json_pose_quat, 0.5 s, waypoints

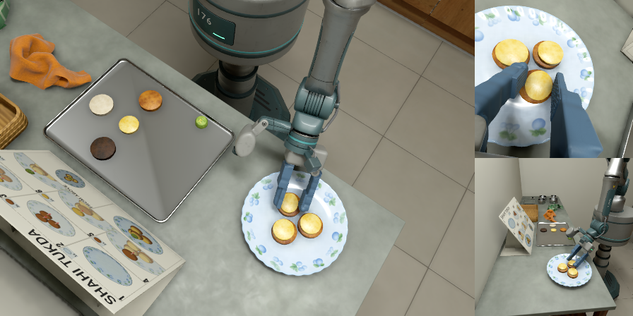R 430 443 857, 64 28 -72, 49 -87 9, 41. Camera 761 487 1745, -36 -19 -91, -63 77 8
{"arm": {"position": [0.430, 0.443, 0.857], "rotation": [0.052, -0.892, -0.252, -0.372], "gripper": 0.041}}

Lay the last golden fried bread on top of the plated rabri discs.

{"arm": {"position": [0.431, 0.441, 0.864], "gripper": 0.054}}
